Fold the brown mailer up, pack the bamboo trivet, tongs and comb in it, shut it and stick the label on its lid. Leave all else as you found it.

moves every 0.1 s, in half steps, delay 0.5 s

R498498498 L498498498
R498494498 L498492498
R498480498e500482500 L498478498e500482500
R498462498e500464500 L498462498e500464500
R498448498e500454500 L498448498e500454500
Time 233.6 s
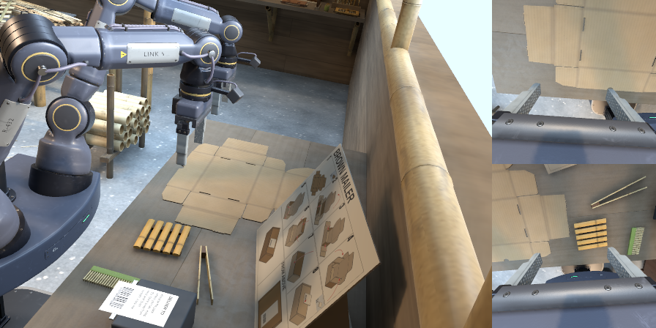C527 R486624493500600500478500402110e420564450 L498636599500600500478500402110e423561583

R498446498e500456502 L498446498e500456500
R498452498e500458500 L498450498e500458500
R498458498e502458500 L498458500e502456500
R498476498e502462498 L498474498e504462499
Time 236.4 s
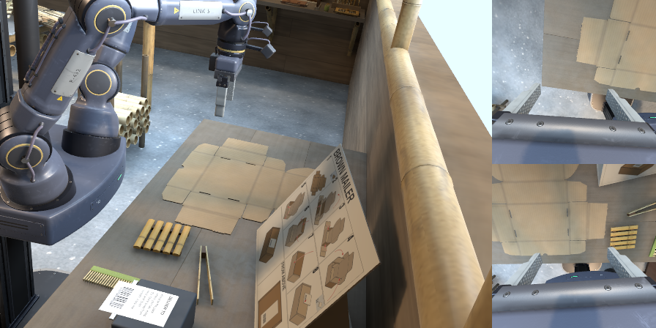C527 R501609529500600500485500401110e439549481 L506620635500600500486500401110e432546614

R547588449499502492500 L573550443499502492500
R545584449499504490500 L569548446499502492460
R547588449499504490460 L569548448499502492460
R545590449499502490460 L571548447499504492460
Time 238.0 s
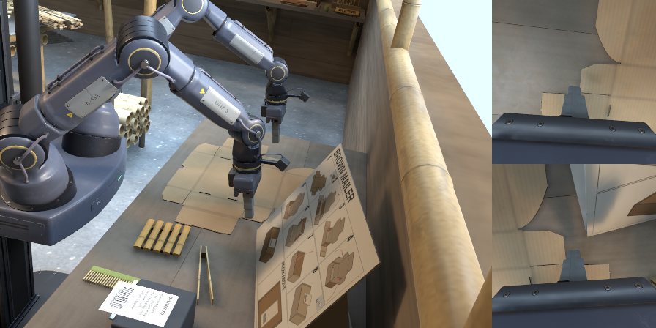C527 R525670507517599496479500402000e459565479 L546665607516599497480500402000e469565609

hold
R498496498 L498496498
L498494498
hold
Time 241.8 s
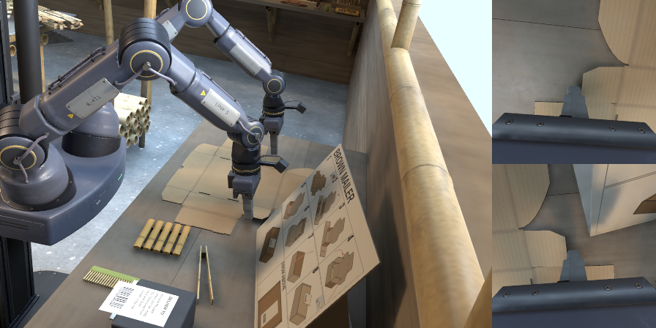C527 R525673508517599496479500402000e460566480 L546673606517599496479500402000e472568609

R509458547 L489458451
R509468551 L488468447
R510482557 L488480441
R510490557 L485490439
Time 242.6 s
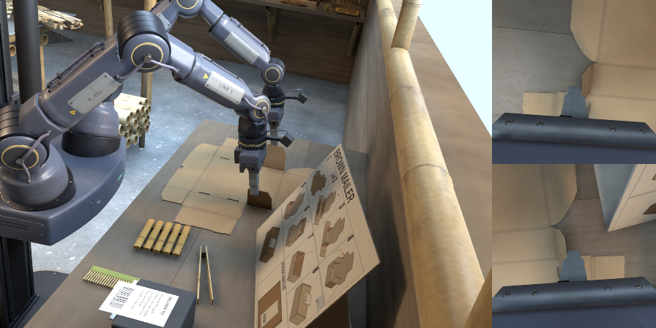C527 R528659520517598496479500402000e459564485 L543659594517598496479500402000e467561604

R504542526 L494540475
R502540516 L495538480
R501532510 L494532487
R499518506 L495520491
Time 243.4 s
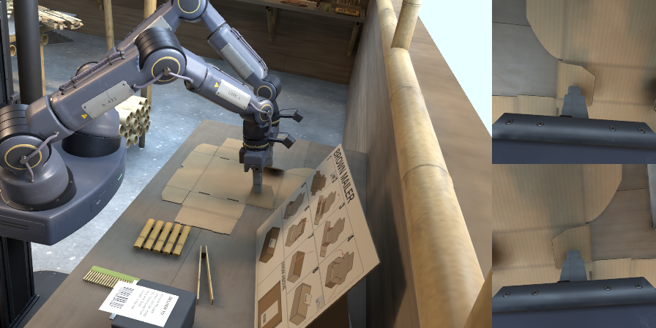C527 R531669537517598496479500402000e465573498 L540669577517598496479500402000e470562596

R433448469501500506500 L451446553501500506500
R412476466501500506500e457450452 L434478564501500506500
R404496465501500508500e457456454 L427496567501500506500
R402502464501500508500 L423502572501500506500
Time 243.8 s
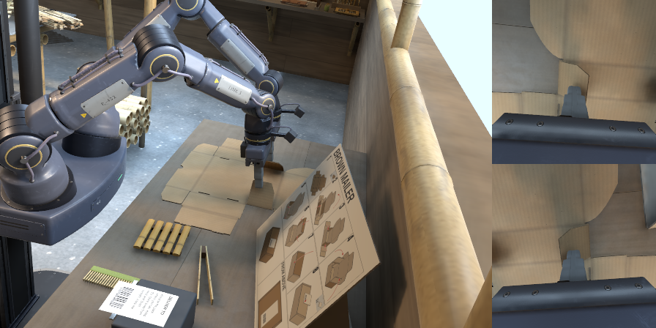C527 R531662536515599497479500402000e464572497 L540662578515599497479500402000e468560596

R402504466501500506500 L425504569503500508500
R400504464501500506500 L423504572503500508500
R400504464501500506500 L421502570501500506500
R404508467501500508500 L425506565501500506500
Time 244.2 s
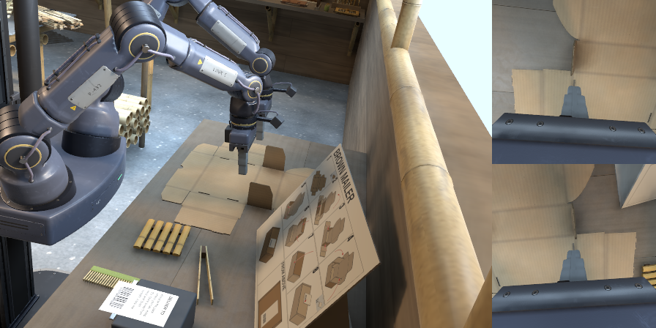C527 R519653531512599498479500402000e455561489 L531652588512599497479500402000e458554602

R407524471501500508500 L426524561503500506500
R418546477501500508500 L434546550503500506500
R436570489501500506500 L444570534501500508500
R458582500501500506500 L460580518501500508500
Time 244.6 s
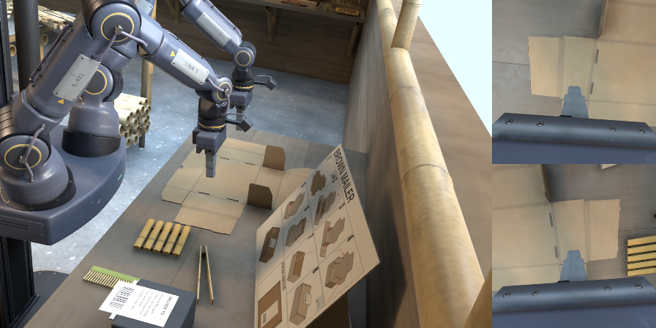C527 R496653522507600499479500402000e444552481 L513653605507600499479500402000e447549608

R478556501 L479556505
L492518499
R496498499502500500500
hold
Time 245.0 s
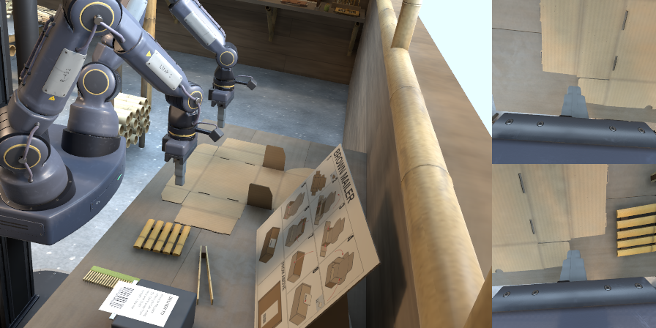C527 R478660517502600499479500402000e437548476 L499660617503600500479500402000e440548612

hold
hold
hold
R498516500 L497516496
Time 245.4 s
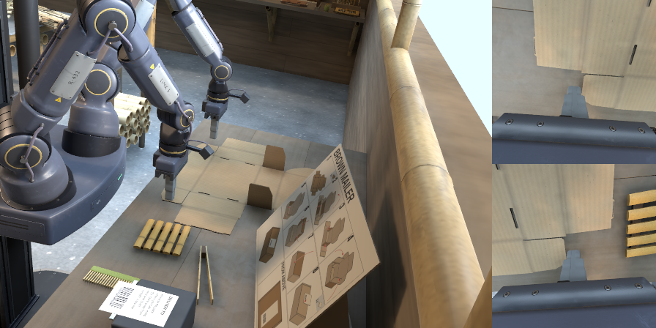C527 R474670517500600500479500402000e442550480 L495670618500600500479500402000e446551613

R498532502 L495530495
R498530502 L495530495
R499516504 L497516494
R499506508 L497506490
R501502510 L496500486
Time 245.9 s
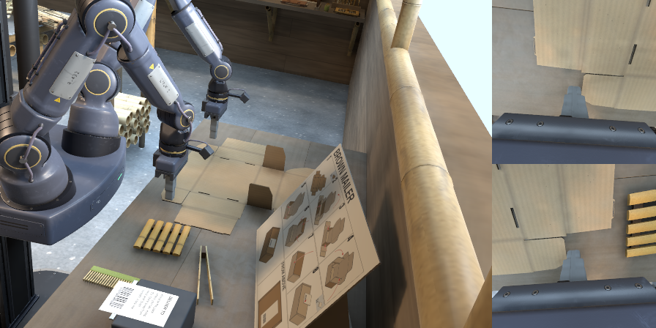C527 R474670518500600500479500402000e442550480 L495670618500600500479500402000e445551613

R501500510 L496498488
hold
R501496508 L497494490
R501490510 L496488488
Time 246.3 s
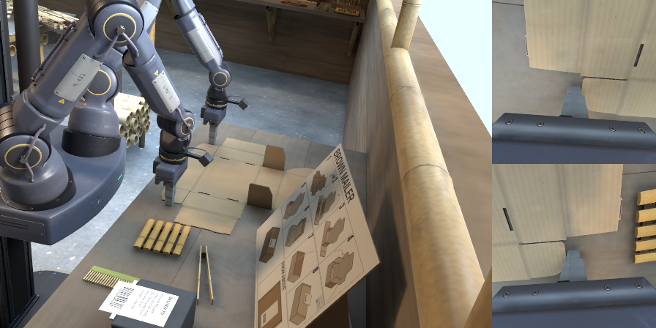C527 R474675518500600500479500402000e445553483 L495675617500600500479500402000e449553613

R501480510 L496480488
R500470512 L496472486
R503458520 L495460479
R503454522 L493456477
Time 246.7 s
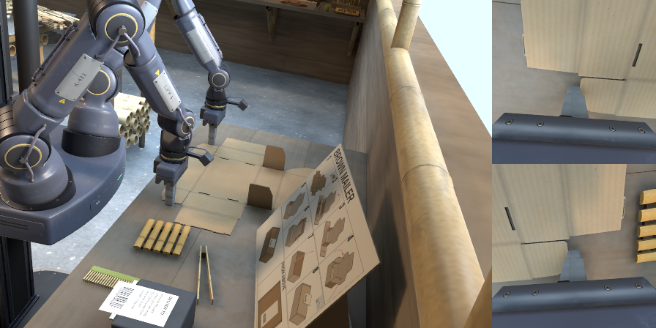C527 R474675519500600499479499402000e446553484 L495675616500600501479501402000e450552613

R501470508 L497472490
R498498486 L499500510
R495532479 L503530520
R496550484 L502548514
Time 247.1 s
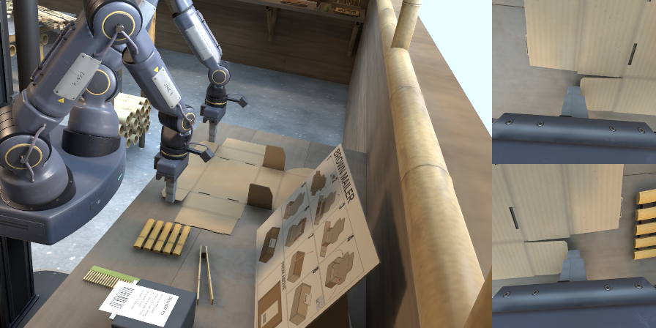C527 R474672519499600499479499402000e444551483 L495672616500600501479501402000e447551612

R498538498 L500538500
R499508510e511508506 L496508486
R501474518e493496495 L493474479
R503454522 L493454477
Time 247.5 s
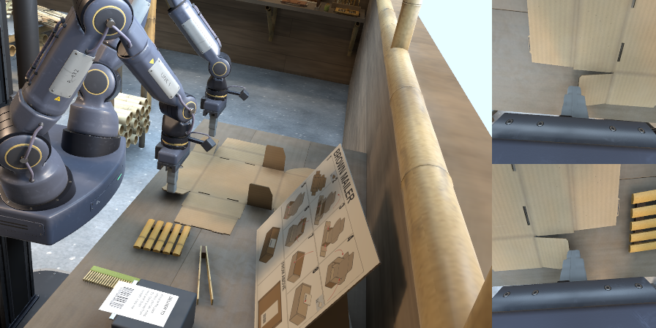C527 R474667520500600500479500402000e441550481 L495667615500600500479500402000e443549612

R507446531 L491446467
R508450539 L490450459
R509460545 L487460453
R509468551 L487470449
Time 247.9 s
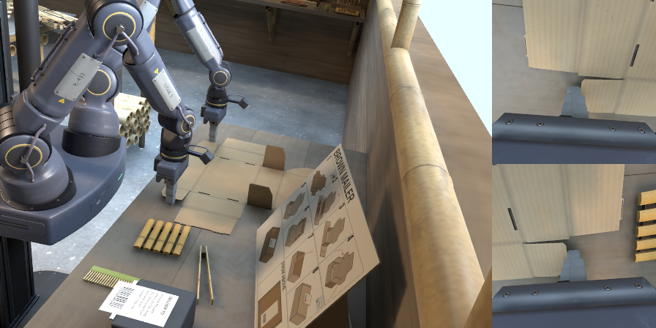C527 R474674519500600500479500402000e445552483 L495673616500600500479500402000e448552613

R512480555 L486482443
R512488559 L485488439
R510504557 L485502439
R507516551 L486514445
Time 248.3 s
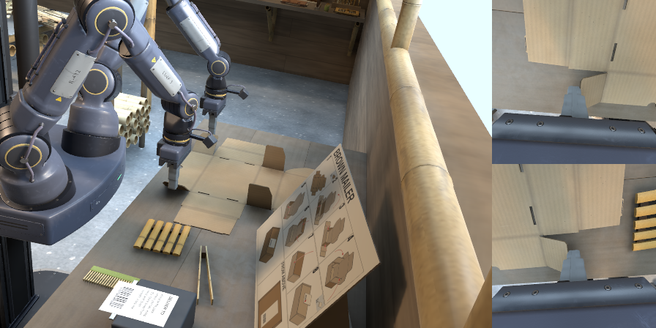C527 R475664524500600499479499402000e441550481 L494663611500600501479501402000e440547611

R508530543 L489528453
R507538533 L491538463
R503540524 L492542473
R501538518 L495538480
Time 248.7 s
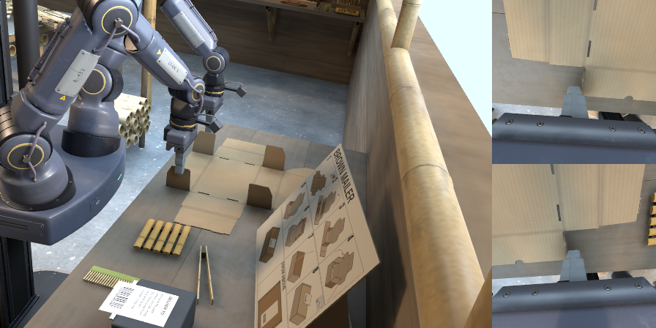C527 R478659535500600500479500402000e442550487 L491659600500600500479500402000e436545609

R500532512 L496532486
R501520506 L495518493
R499470496 L498468502
R498418484 L504418514
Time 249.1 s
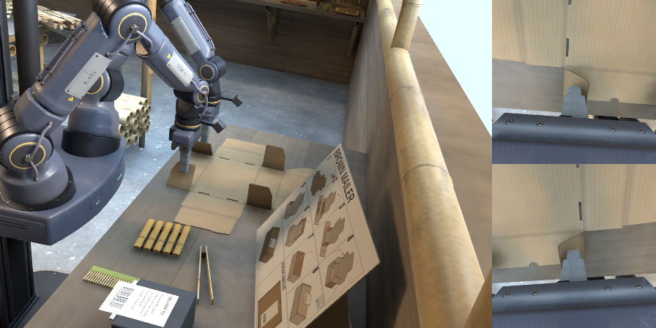C527 R480665545500600500479500402000e447555496 L489665590500600500479500402000e441546606

R499400462 L514402530
R507416436 L529414548
R518452413 L550450570
R522484398 L562484582
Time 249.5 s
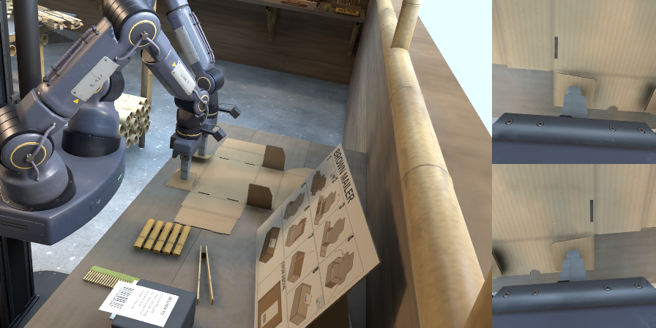C527 R480672548500600500479500402000e450558500 L489671588500600500479500402000e447548604

R525502389 L568502591
R524504387 L568504591
R524504387e489502437 L568504591
R525508389 L565506588
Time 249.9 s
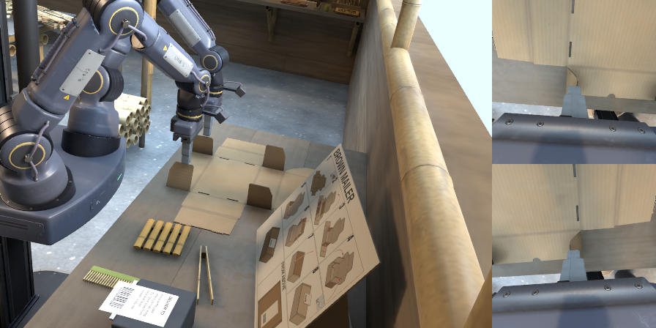C527 R481654541500600501479501402000e442551489 L492654594500600500479500402000e434545608

R525520395 L564518582
R527540403 L563538576
R525570434 L549570547
R523586462 L536586523
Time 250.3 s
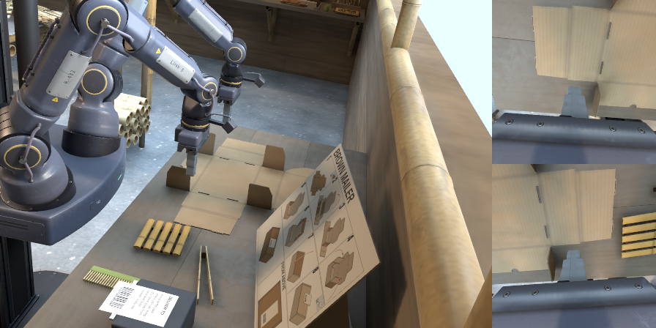C527 R486653519500600501479501402000e438549476 L506653612500600500479500402000e443548610

R512560486 L517562506
R503522495 L504524499
hold
R498498498
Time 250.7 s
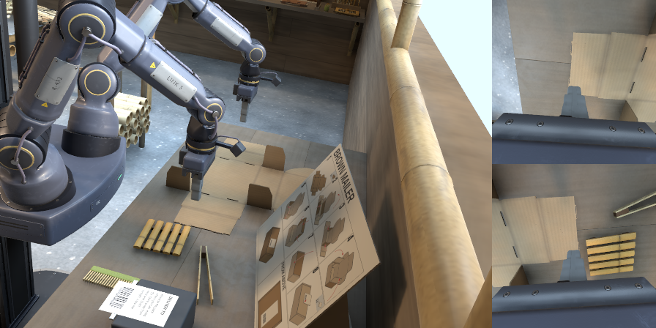C527 R492658497500600501479501402000e438551465 L520657630499600500479499402000e456557614

R500502500 L500502498
R498516500 L497516496
R498530502 L495528495
R498528502 L495528493
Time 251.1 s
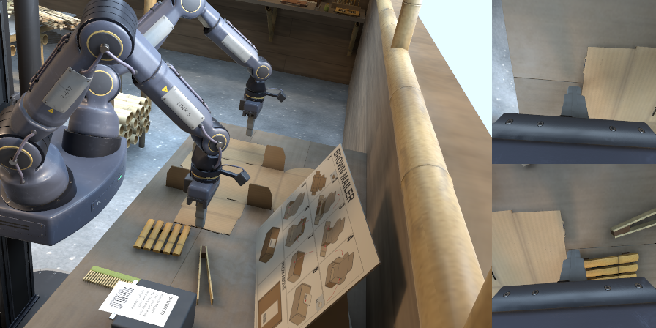C527 R495670492500600500479500402000e446556465 L525670633500600500479500402000e464564616

R499516504 L497516494
R499506508 L497504490
R499502510 L496498488
R499500510 L496498488
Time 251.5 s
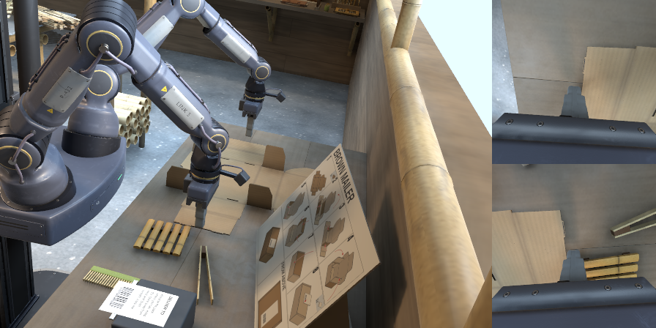C527 R495671492500600500479500402000e447556466 L525671632500600500479500402000e465565616

R501500508
R501496510 L497494490
R501490510 L497488490
R501480510 L498480488498500500500
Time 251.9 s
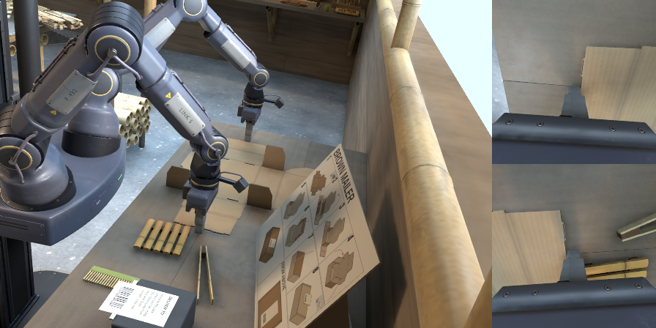C527 R495675493500600500479500402000e450558467 L525675631500600500479500402000e466566616

R502470512 L496472484
R503458518 L495460477
R504450528 L493452469
R506448540 L492450459
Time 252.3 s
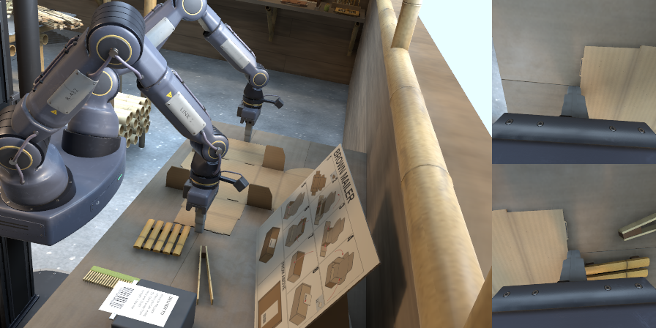C527 R495675493500600499479499402000e450558468 L524675631500600501479501402000e466566615

R508458539 L492458457
R501474506 L499474492
R491492467 L507492531
R491498463 L505498536
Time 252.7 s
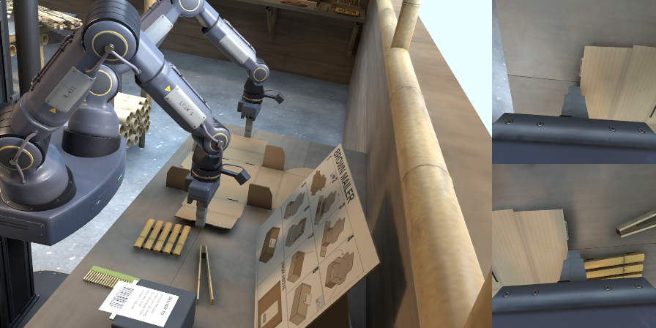C527 R496670494499600499479499402000e447556468 L524669630500600502480502402000e463563614

R493496483
L498496502
R498498498
R498502502502500500540 L497500496498500500540
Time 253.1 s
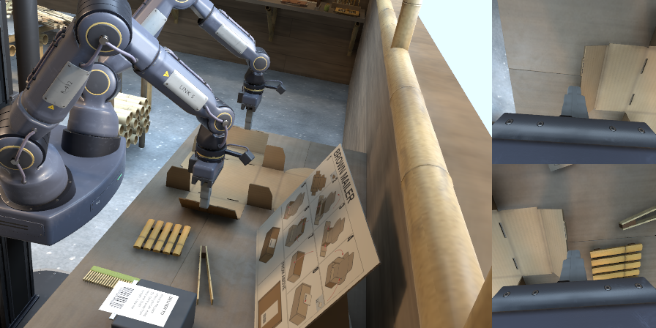C527 R497661499500600499479499402000e444553469 L523661626500600501479501402000e459558612

R502512516512500496500 L495512480488500502500
R506526529521500495500 L491526467478500503500
R504538526527500494500 L492536471473500506500
R500542514527500494500 L496540484473500506500
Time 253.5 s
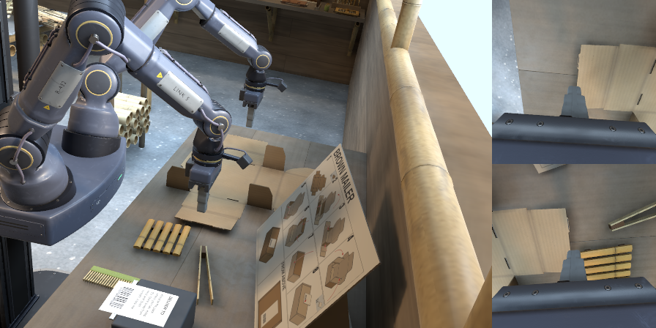C527 R496661494500600500479500402000e442553466 L524661630500600500479500402000e460560614

R501538506523500495500 L497538492479500505500
R499530504518500495500 L497530492484500502500
R499516510 L496516486490500501500
R500500516 L493500483
